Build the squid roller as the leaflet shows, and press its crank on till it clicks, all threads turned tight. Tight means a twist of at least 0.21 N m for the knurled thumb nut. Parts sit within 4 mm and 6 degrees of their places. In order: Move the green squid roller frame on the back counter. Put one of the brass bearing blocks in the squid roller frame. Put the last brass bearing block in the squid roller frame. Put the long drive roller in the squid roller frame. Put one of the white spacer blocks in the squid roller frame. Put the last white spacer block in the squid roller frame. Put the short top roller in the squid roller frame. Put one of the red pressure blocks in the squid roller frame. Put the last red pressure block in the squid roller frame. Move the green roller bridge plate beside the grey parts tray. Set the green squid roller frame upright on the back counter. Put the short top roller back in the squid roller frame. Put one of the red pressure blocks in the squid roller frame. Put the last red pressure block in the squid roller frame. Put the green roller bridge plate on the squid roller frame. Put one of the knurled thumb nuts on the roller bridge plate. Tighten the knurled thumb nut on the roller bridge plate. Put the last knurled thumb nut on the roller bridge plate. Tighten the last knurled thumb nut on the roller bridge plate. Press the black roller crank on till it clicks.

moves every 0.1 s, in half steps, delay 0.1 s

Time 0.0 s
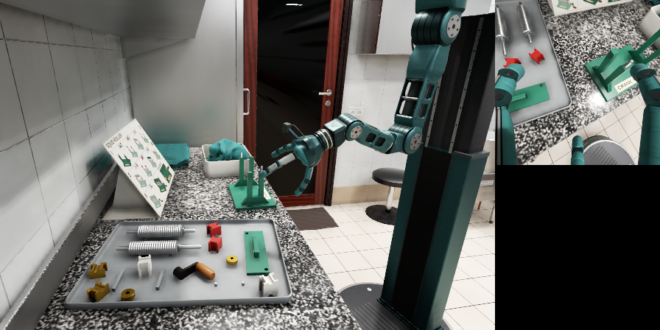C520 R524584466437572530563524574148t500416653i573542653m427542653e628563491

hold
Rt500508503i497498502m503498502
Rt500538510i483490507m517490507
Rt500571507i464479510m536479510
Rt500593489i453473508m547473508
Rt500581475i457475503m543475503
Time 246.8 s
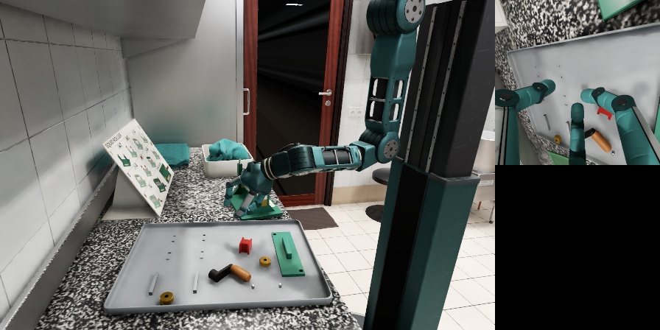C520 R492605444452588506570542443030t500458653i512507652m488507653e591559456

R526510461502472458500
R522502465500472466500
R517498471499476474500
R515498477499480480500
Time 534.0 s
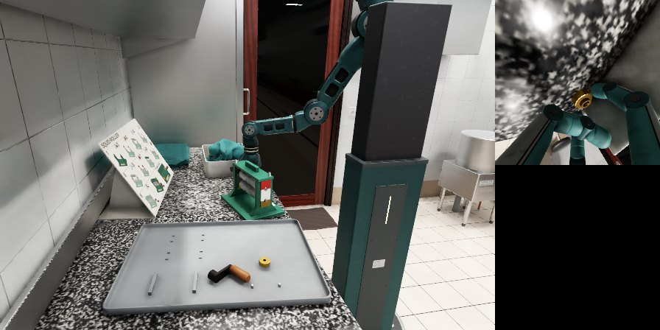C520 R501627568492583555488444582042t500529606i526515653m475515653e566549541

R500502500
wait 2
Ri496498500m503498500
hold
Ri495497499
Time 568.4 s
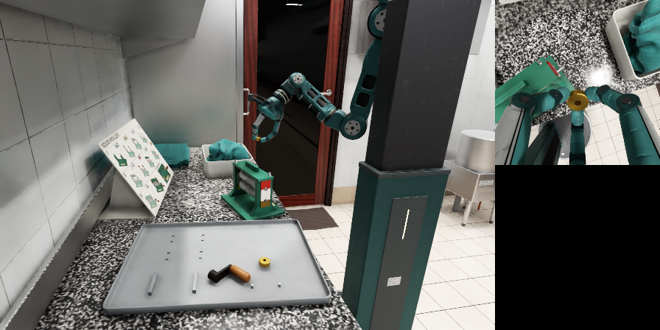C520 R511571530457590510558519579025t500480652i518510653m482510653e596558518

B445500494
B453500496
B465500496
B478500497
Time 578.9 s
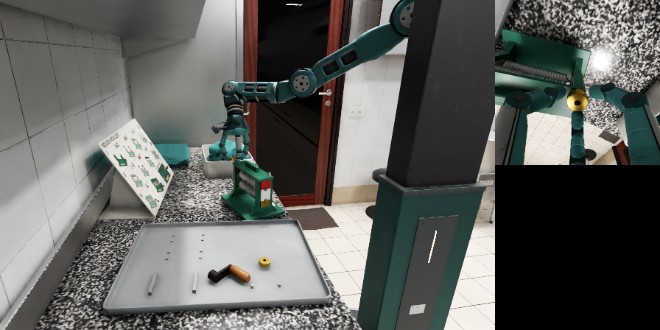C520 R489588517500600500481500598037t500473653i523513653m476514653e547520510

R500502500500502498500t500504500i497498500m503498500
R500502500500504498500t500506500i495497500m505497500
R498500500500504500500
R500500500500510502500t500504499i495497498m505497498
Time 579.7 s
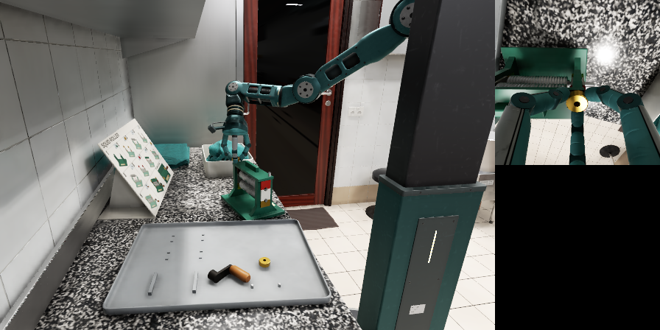C520 R489588517500600500512500599024t500479652i517510651m482510652e552527509

R502500500500596500500t500511495i486492493m514492493
R502500500500596500500t500512495i485491492m515491492
R502500500500594500500t500513494m516491491
R502500500502594500500m515491492
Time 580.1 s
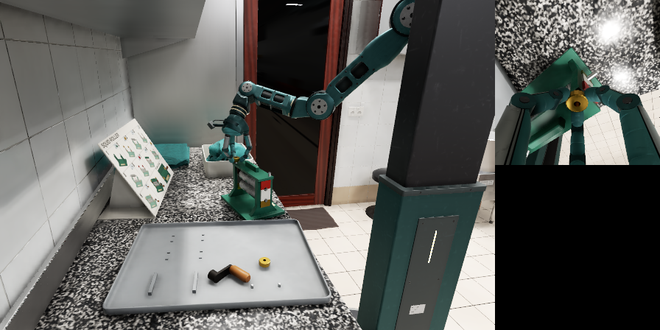C520 R489588517500600500574500567024t500479652i517510652m482510652e563539504

R502500498502594500500t500512495i486492493
R502498498500588502500
R500498500500556502500
R500498500500520500500i487492493m514492493
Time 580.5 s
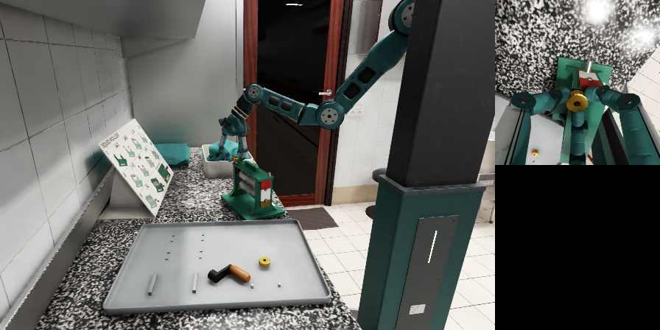C520 R489588517500600500600500505024t500479652i517510652m482510652e568545498

Rt500509496i489494494m511493494
Rt500507497i492495496m509494496
Rm509494496
Rm509494496
hold
R502498500
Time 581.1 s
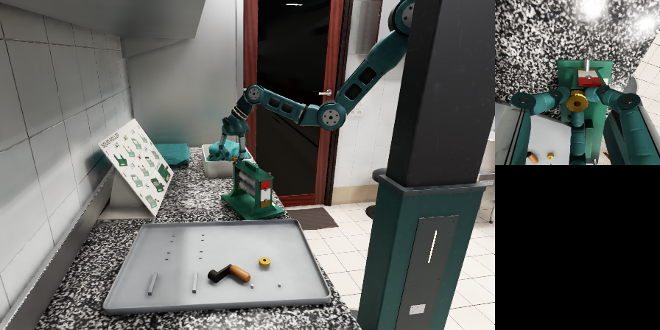C520 R489588517500600500600500496024t500479652i517510652m482510652e569545497

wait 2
Rt500504498i496497498m505497498
R502498500500498500500t500500501i499500500m501500500
R502498500500496500500t500499500i501500500m499500500
R500498500500490500500t500499500i501501500m498501500
R500500500500458500500t500498499i502501499
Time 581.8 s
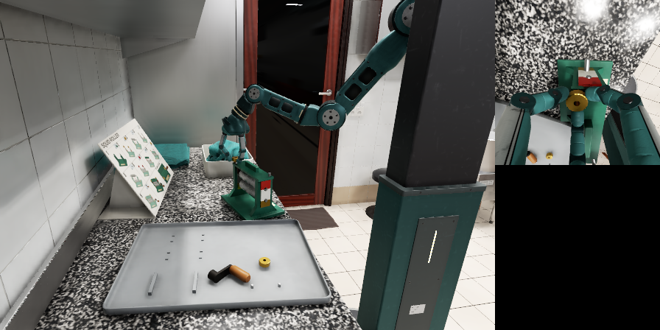C520 R489588517500600500600500498027t500478653i518510652m481511653e569545497

R502500500500424500500t500498500i502501500m498501500
R502500500500408500500t500496500i503502500m497502500
R500500500500406500500
R498500500500406500500t500499500
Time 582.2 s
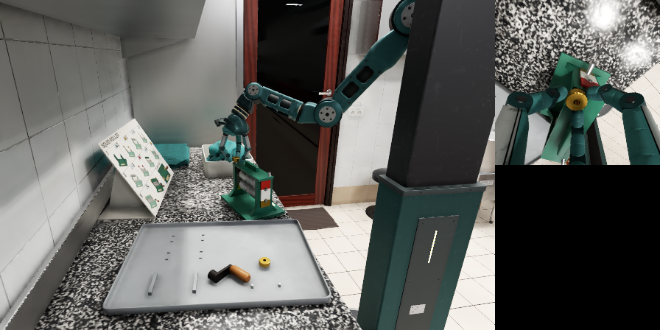C520 R490588516500600501590500544032t500475652i520512652m479512652e566542501

R498500500500406498500t500499500i502501500
R498498502498406498500
R500498502498406500500
R500500500500406500500m499500500
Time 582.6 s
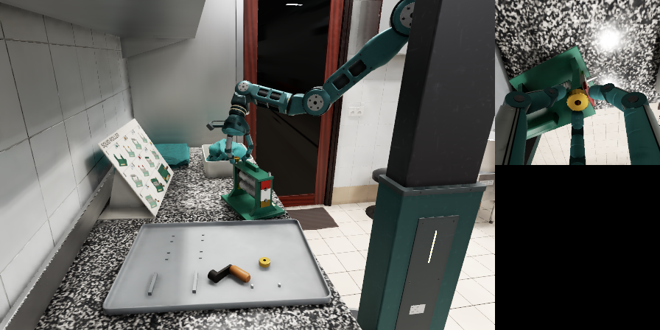C520 R489588516501600501540499592037t500473653i523513652m477513652e557533507

R500500500500412500500
R500498498498444500500
hold
hold
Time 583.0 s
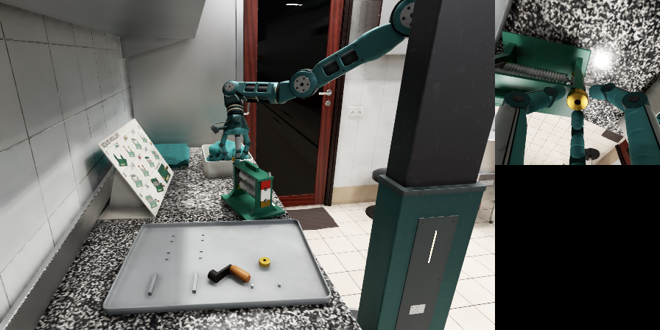C520 R489588516500600500482500598037t500473653i523513652m477514652e547520510

hold
hold
hold
R498502502
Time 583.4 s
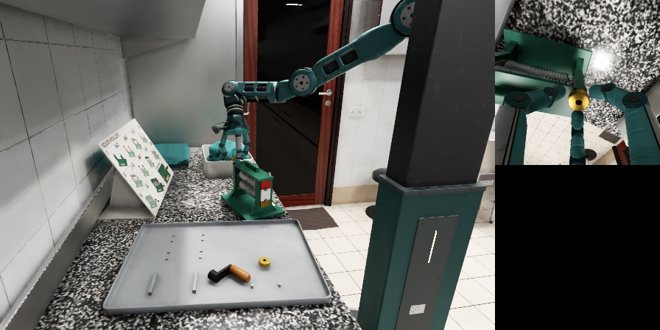C520 R490588516500600500481500598038t500473653i523513652m476514652e547519510

hold
hold
hold
R500500500t500505500i497498500m504498500
R498500500500502500500
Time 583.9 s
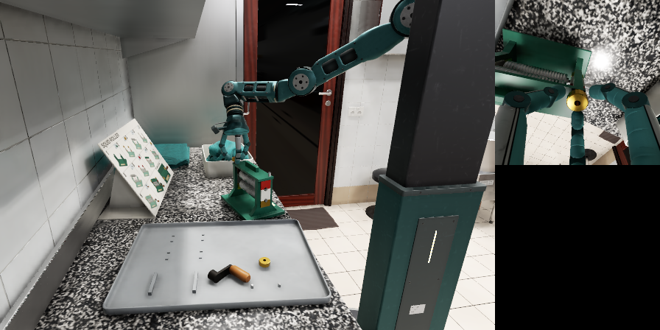C520 R489588517500600500481500598038t500473653i523513652m476514652e546519510

Rt500505500i497498500m504498500
R500498500500510500500t500504500i496498500m504498500
R500500502502542500500t500503498i497498498m504498498
R500500502502576500500t500511495i488493494m514492493
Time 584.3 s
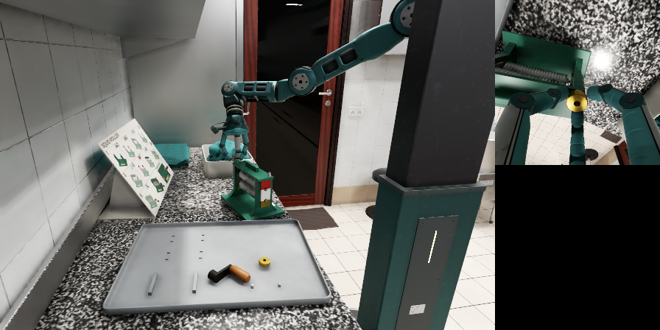C520 R489588517500600500485500599029t500477653i520511652m480512653e547519510

R502500500500592502500t500514493i485491491m517490490
R500498500500594502500i487492493m516491492
R500498500500594500500t500514494i486492493m516491492
R500498500500596500500
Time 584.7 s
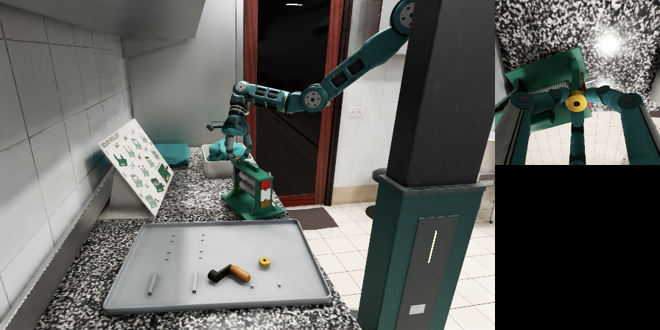C520 R489588517500600500537500593024t500479652i517510650m483510651e558534507

R500498500500596502500t500515493i485491492m517490490
R500498500500594502500t500517492i483490490m520488488
R500498500500594500500t500518491i481489489m521487487
R498498500500588500500i481488488m522487486
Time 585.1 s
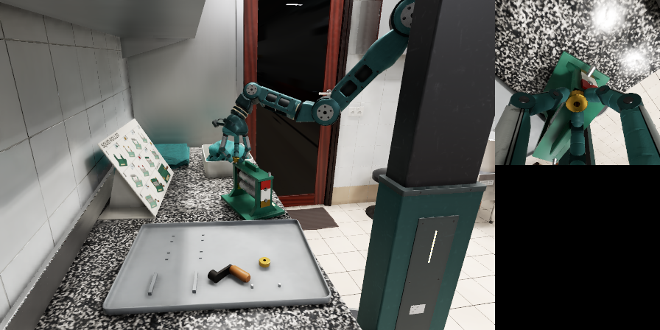C520 R489588517500600500593500538023t500479652i517510650m482510651e566542501

R498498500502556502500m521487487
Ri481489489
Ri482489489
hold
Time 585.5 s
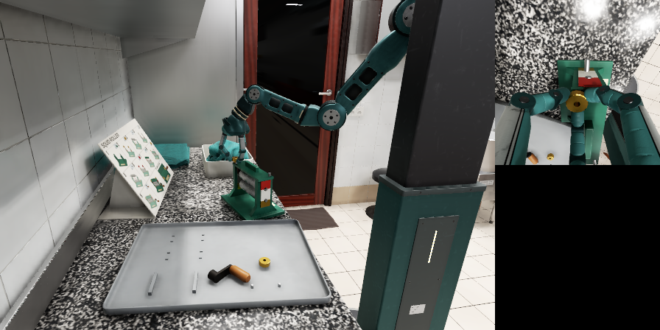C520 R489588517500600500600500496023t500480652i517510650m483510651e569545497

Rt500513494i486491492m516490491
Rt500504498i495497498m506497498
R498498500500496498500t500499500i501500500m499500500
Rt500499500
R498498500498490500500t500498500i501501500m499501500
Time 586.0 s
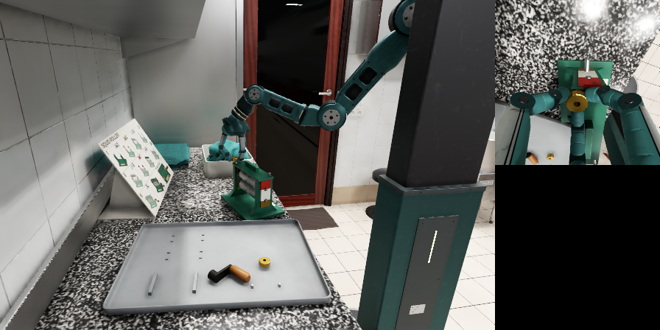C520 R489588517500600501600500497025t500479652i518510651m481511652e568545497

R500500500498458500500t500498500i501501500m499501500
R502502500500424498500t500497500i502501499m498501499
R502502500500408498500
R500500500498404500500i501501500
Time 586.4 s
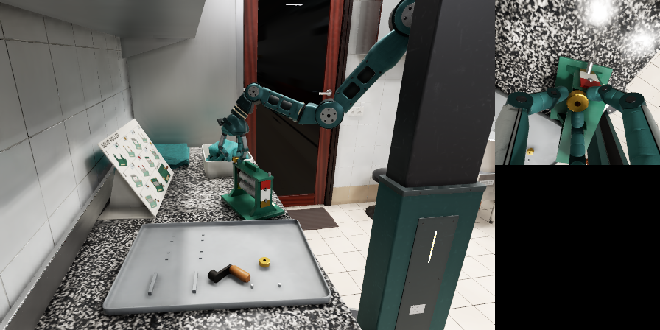C520 R489588517500600501596500526030t500476652i520511651m479512652e567543499

R500500500498404500500t500498500i502501501m498501500
R500500502500406500500i502501502m498501501
R500500502500406500500i502501501
R500498500500406500500t500499501i502501501
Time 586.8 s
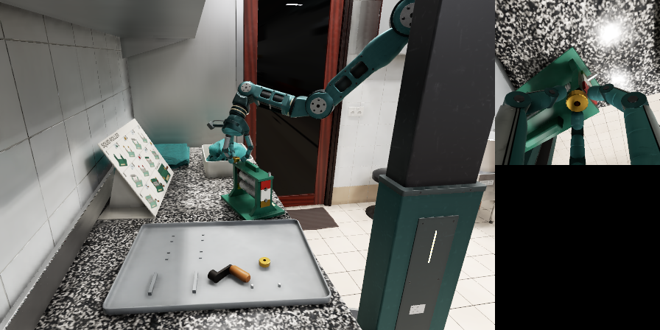C520 R489588517500600501556499583035t500474652i521512651m477513651e560536506

R498498500500404500500
R498498500498412500500
R500498498498446500500
R502500498500480500500
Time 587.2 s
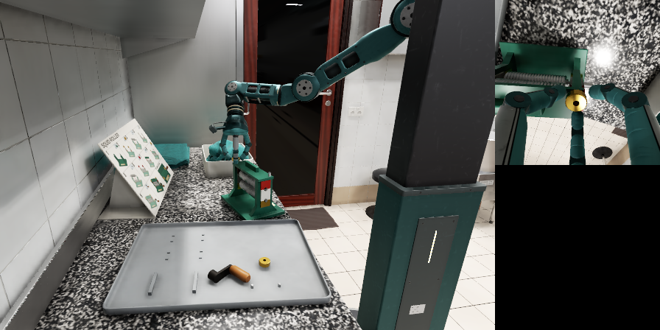C520 R489588517500600500490500599037t500473653i523513652m477513652e548521510

hold
hold
Rt500503500i498499500m502499500
R502500502500504500500t500506500i496498500m504498500
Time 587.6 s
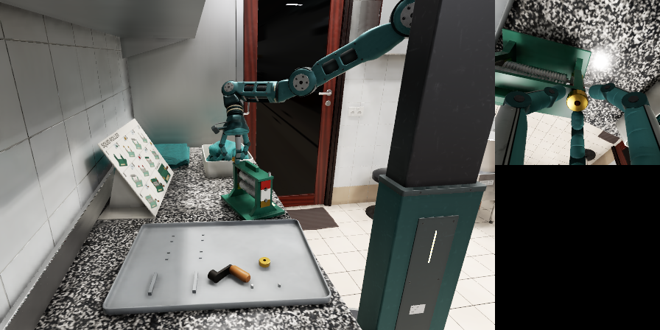C520 R489588517500600500481500598037t500473653i523513652m477513652e546519510

hold
R500500500500510500500t500504500i496498500m504498500
R500500500500542500500t500503499i497498499m503499499
R500500502500576500500t500510496i489494495m510494495
